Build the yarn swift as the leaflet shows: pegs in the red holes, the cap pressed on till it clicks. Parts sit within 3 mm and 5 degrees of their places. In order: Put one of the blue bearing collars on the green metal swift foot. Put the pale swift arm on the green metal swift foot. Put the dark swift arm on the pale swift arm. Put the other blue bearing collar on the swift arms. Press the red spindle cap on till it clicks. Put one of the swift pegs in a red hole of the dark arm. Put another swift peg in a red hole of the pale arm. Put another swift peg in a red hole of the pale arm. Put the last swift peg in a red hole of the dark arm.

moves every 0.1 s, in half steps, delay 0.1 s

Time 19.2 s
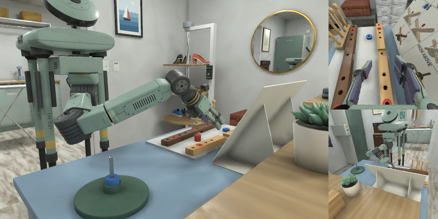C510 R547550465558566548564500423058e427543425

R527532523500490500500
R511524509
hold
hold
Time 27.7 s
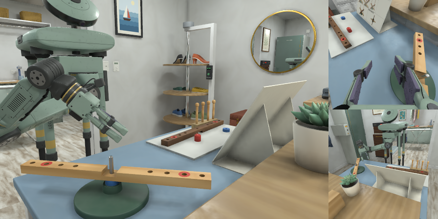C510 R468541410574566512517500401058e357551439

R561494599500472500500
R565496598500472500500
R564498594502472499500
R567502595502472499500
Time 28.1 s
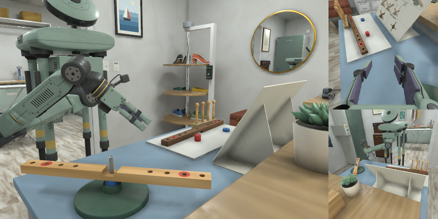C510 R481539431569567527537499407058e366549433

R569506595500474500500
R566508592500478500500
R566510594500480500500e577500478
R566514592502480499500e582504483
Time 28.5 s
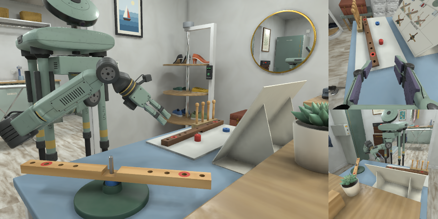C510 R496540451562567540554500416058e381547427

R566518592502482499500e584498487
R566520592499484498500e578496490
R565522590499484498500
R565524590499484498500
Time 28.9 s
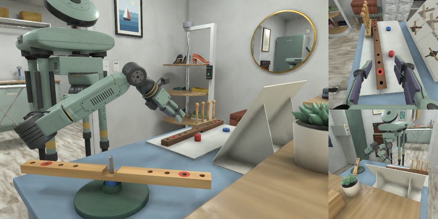C510 R510544471556567548565500424058e399546423

R563528584500486500500
R558530579500488500500
R544534560499492498500
R526536532
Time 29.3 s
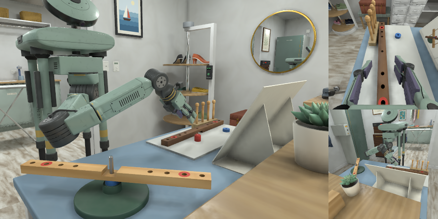C510 R524550490550567555574500432058e418545424

R512524511502500499500
hold
hold
hold
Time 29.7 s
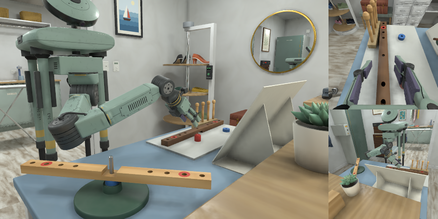C510 R528555494549567556575501433058e422547425

hold
R509528508
R515554517500500500489
R516558520
R512542513
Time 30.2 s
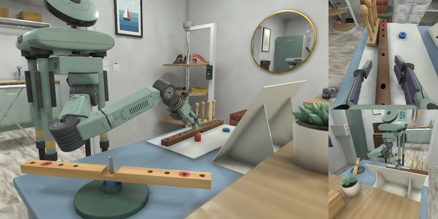C510 R530561496549567556575501433056e422550425

R506522507
hold
hold
R500500500499500498460
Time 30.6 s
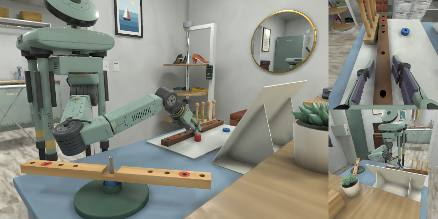C510 R531566498549567556575501433047e423553426

R500500500499500498460
R500500500500500500460
R500500500500500500460
hold
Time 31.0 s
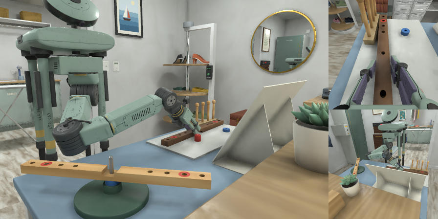C510 R531566498550567556575500433036e423553426

hold
hold
hold
R496470495500504500500
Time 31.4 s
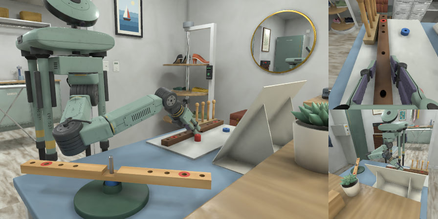C510 R531566498550567556575500433036e423553426

R488440489500508500500
R473432472500520500500
R459442458500532500500
R452452449502538499500
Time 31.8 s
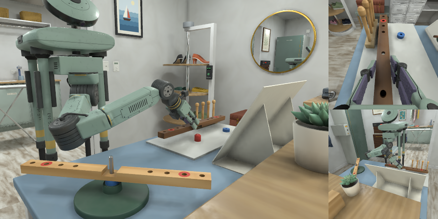C510 R528557495554567551569500428036e420547424

R450454448502538499500
R452456449500536500500e434478494
R452454447500540500500e432470496
R452458447502538499500e434470500
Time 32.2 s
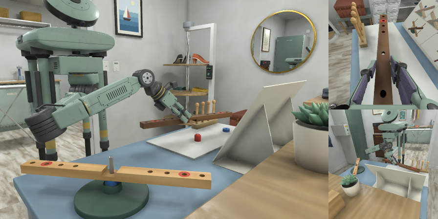C510 R518547484566567533545499411036e404540422

R452460447502538499500
R454462449500538500500
R456464446500538500500
R455466444500538500500
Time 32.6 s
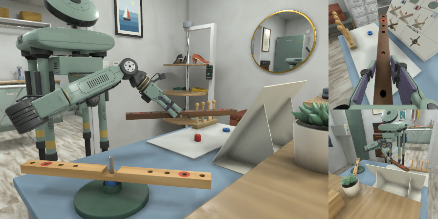C510 R507538473573567512517500401036e391532423

R459470443500538500500
R459472443500538500500
R461474443500538500500
R461478444499538498500
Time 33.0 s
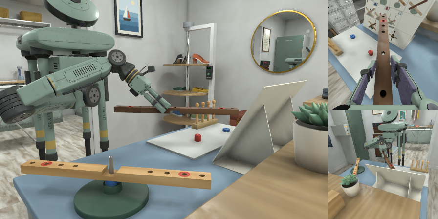C510 R498532460574567491487500401036e380525425

R463480442499540498500
R463482442500538500500
R464484440500538500500
R467488441500538500500
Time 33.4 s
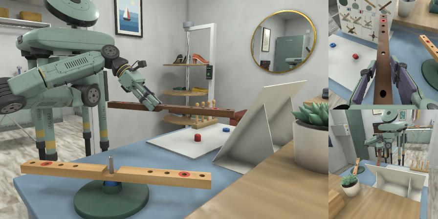C510 R489528448568567470459500409036e372518428

R468492440498538501500
R472494439498540501500
R474496439499540498500
R474500439499538498500
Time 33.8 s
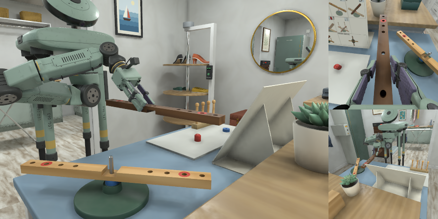C510 R482526435556567451434500425036e369511431

R475504441498538501500
R479504440498538501500
R481506439500540500500
R483510438500538500500e522484496
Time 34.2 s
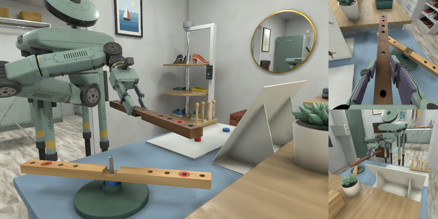C510 R477527422539567437415500447036e369506432

R484512438498538501500e523490492
R486514437498538499500e527490492
R487516439498538499500e531488493
R487518439500538500500e535490492
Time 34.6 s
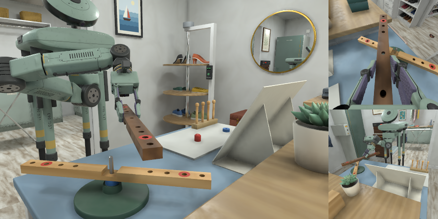C510 R473529408519567428403500475036e375503431

R488518437500538500500
R489516439498538501500
R489516445498534501500
R492524459500524500500
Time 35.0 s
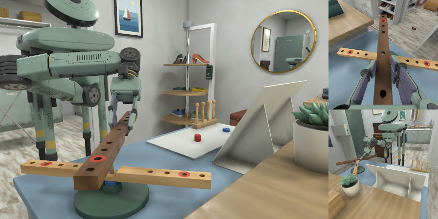C510 R470533394497567426400500504036e383501429

R494532473500514500500
R498524486
hold
hold
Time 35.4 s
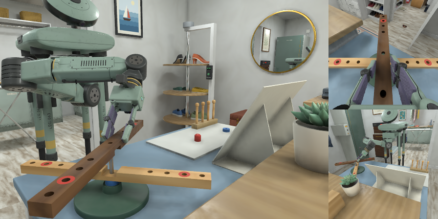C510 R469539387487567427401500517036e386503427

hold
R501508502
R501518502
R501520502498500501500e502500499
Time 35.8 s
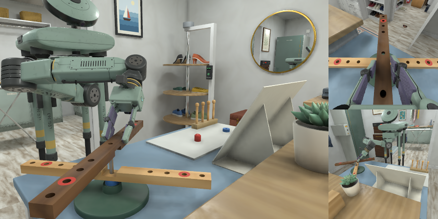C510 R469540387488567427401500517036e386503427

R500520500e501488504
R500526500e502482506
R500538500e501494502
R500542500
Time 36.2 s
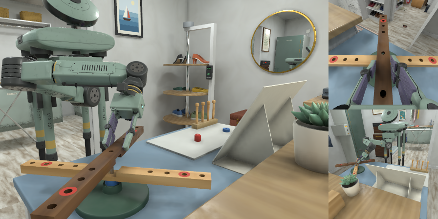C510 R469545387487566426401499517036e387502427

R500540500
R501530502
R501522502
R500512500
